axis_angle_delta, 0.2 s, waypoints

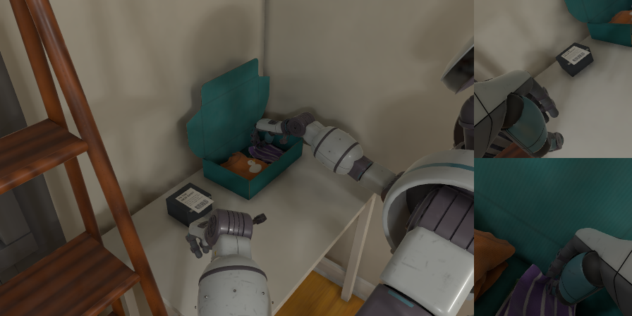R 901 -338 46, 38 1 -92, 92 2 38, 0, tips 22 52 151, 30 70 154, 6 67 153. L 564 289 143, 4 -2 -100, -99 12 -5, 29, tips 21 -33 153, 30 -83 155, 5 -83 154. Base. Camera 7 776 999, 55 -60 -58, -74 -67 -1

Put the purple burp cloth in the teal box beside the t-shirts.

right position: 0.0 0.0 0.0; rotation: -0.19 -0.98 0.01 0.7; gripper: 1.0; thumb: -0.1 -0.9 0.2; index: 0.0 0.3 0.0; middle: 0.0 0.7 0.2
left position: 0.0 0.0 0.0; gripper: 2.9; thumb: 0.0 0.0 0.0; index: 0.0 0.1 0.0; middle: 0.0 0.0 0.0
base: 0.0 0.0 0.0
